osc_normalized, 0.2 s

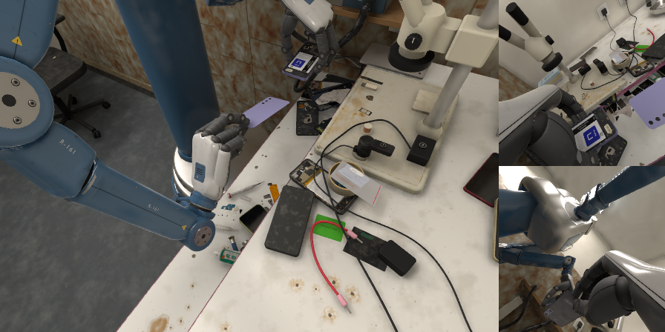R 385 -285 238, 11 99 -8, -27 11 96, 0, tips 21 56 176, 33 75 177, 9 73 177, -14 60 80, -31 59 73. L 417 -4 256, 0 0 -100, -100 0 0, 70, tips 21 -20 177, 33 -112 178, 9 -111 178, -14 -61 79, -31 -60 72. Camera 739 -696 797, -38 46 -80, 83 54 -9

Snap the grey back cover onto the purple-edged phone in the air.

[0.055, 0.039, 0.091, 0.055, 0.207, 0.051, 1.00, 0.000, 0.000, 0.000, 0.000, 0.000, 0.000, 0.000, 0.000, 0.000, 0.000, 0.000, 0.000, 0.000, 0.000, 0.000, 0.000, 0.001, 0.000, 0.000, 0.000, 0.000, 0.20, 0.000, 0.000, 0.000, 0.000, 0.000, 0.000, 0.000, 0.000, 0.000, 0.000, 0.000, 0.000, 0.000, 0.000, 0.000]
